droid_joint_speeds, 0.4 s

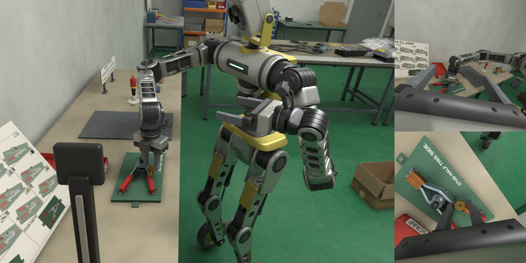R joints 77 10 -92 79 -102 84 -141, 458 2 55, 0 -1 -100, -50 87 0, 34. L joints 3 33 40 129 -63 84 -30, 332 241 346, 41 -91 -7, -91 -41 2, 110. Torso joints 464. Base. Camera 802 756 648, -51 -72 -48, -83 55 6

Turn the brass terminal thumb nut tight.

[-0.01, 0.01, 0.01, 0.01, 0.00, 0.00, 0.07, 0.97, 0.00, 0.00, 0.00, 0.00, 0.00, 0.00, 0.00, 0.00, 0.000, 0.000, 0.000, 0.000]
